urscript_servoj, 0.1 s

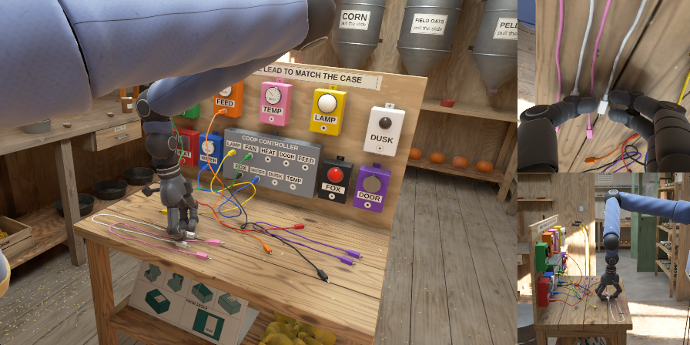R joints 103 18 -123 121 -72 -8 162, 610 -92 10, 11 -21 -97, 89 46 1, 17, tips 0 -21 158, 15 18 160, -15 18 160. Torso joints 723. Base. Camera -6 -683 542, 80 48 -37, 54 -84 8
servoj([1.8043, 0.3098, -2.1515, 2.1083, -1.2514, -0.1378, 2.8352])
rq_move(227)
set_thumb([0.000, -0.021, 0.158])
set_index([0.015, 0.018, 0.160])
set_middle([-0.015, 0.018, 0.160])
set_torso([0.723])
set_base([0.000, 0.000, 0.0000])

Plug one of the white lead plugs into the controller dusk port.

servoj([1.7966, 0.3090, -2.1540, 2.1022, -1.2488, -0.1431, 2.8399])
rq_move(246)
set_thumb([0.000, -0.014, 0.155])
set_index([0.015, 0.011, 0.157])
set_middle([-0.015, 0.011, 0.157])
set_base([0.000, 0.000, -0.0001])
